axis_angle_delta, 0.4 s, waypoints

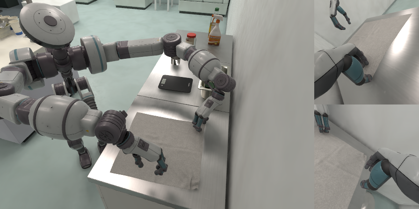R 923 170 110, -1 1 -100, 67 74 0, 49, tips 22 23 154, 30 92 155, 6 92 155. L 777 550 20, 0 0 -100, -30 95 0, 38, tips 21 -29 153, 29 -88 154, 6 -87 154. Camera 1319 -7 805, -67 36 -66, 47 88 0

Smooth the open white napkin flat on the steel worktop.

right position: 0.0 0.0 0.0; gripper: 4.9; thumb: 0.0 0.0 -0.1; index: 0.0 0.0 0.0; middle: 0.0 0.0 0.0
left position: -0.2 0.5 -0.1; rotation: -0.79 0.31 -0.53 0.1; gripper: 0.1; thumb: 0.3 -2.7 -0.7; index: 0.0 1.1 -0.3; middle: 0.0 0.9 -0.3
